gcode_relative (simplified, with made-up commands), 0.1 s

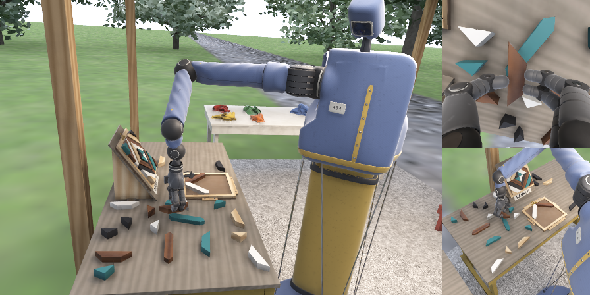R 505 -607 913, 1 -1 -100, 61 79 0, 25, tips 0 -24 159, 15 23 160, -15 23 160. Base. Camera 1479 120 1659, -83 -44 -35, -49 87 6

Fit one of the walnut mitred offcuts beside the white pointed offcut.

G91 G1 X-30.1 Y-8.1 Z-0.1 A-0.1 B0.0 C-7.5 S11.0
